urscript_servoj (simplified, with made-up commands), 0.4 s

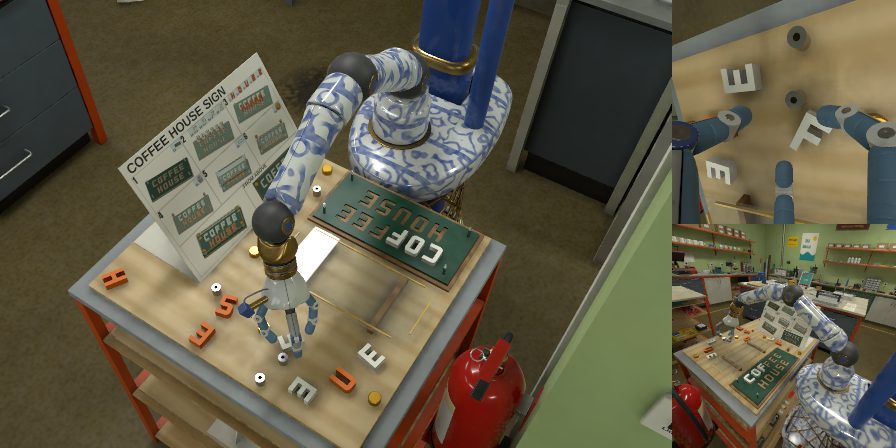R joints -3 49 3 62 18 51 128, 721 130 63, 28 31 -91, -61 -67 -42, 65, tips 0 -40 147, 35 21 146, -35 20 147. Torso joints 485. Base. Camera 1211 525 1209, -53 -32 -79, -54 84 1
servoj([-0.0552, 0.8621, 0.0608, 1.0866, 0.3180, 0.8945, 2.2346])
rq_move(138)
set_thumb([0.000, -0.040, 0.147])
set_index([0.035, 0.021, 0.146])
set_middle([-0.035, 0.020, 0.147])
set_torso([0.485])
set_base([0.000, 0.000, 0.0000])

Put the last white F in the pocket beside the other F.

servoj([-0.0463, 0.8884, 0.0789, 1.1150, 0.3123, 0.8388, 2.2232])
set_base([0.000, 0.000, 0.0001])
